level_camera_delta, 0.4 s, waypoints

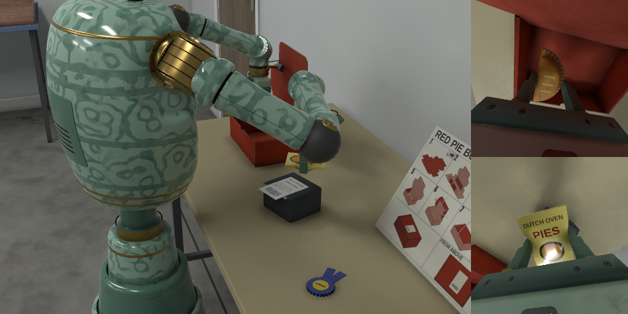R 168 711 1460, 1 100 1, -21 1 -98, 69. L 61 739 1938, -1 100 0, 29 0 -96, 50. Base. Camera 1638, -1 43 90, 100 2 0

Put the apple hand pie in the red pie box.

R500500501500499500499 L497576496500500500499 B500499500
